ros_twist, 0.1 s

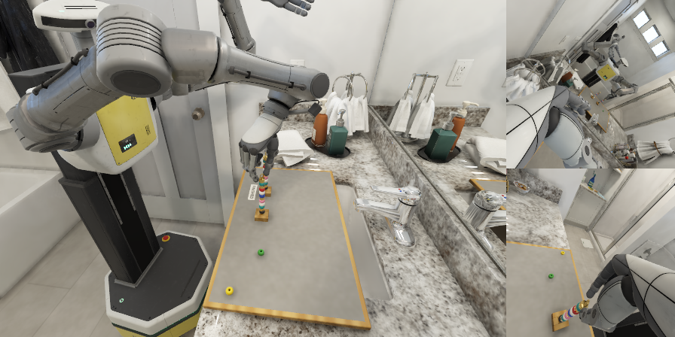R 601 -122 164, 1 1 -100, -57 -82 -1, 9, tips 16 32 134, 17 69 136, 7 47 80, -11 44 71. L 609 230 551, 50 -85 -19, -77 -53 35, 104, tips 9 10 133, 25 -112 135, 7 -113 135, -11 -113 131. Base. Camera 717 -609 512, -23 80 -55, 97 26 -2

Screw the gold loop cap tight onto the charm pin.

right_twist: {linear: {x: -0.002, y: -0.005, z: 0.000}, angular: {x: 0.00, y: 0.08, z: 1.81}}
right_gripper: {position: 0.010}
right_thumb: {thumb_x: 0.000, thumb_y: 0.000, thumb_z: 0.000}
right_index: {index_x: 0.000, index_y: 0.000, index_z: 0.000}
right_middle: {middle_x: 0.000, middle_y: 0.000, middle_z: 0.000}
right_ring: {ring_x: 0.000, ring_y: 0.000, ring_z: 0.000}
left_twist: {linear: {x: 0.000, y: 0.000, z: 0.000}, angular: {x: 0.00, y: 0.00, z: 0.00}}
left_gripper: {position: 0.104}
left_thumb: {thumb_x: 0.000, thumb_y: 0.000, thumb_z: 0.000}
left_index: {index_x: 0.000, index_y: 0.000, index_z: 0.000}
left_middle: {middle_x: 0.000, middle_y: 0.000, middle_z: 0.000}
left_ring: {ring_x: 0.000, ring_y: 0.000, ring_z: 0.000}
cmd_vel: {linear: {x: 0.000, y: 0.000}, angular: {z: 0.00}}
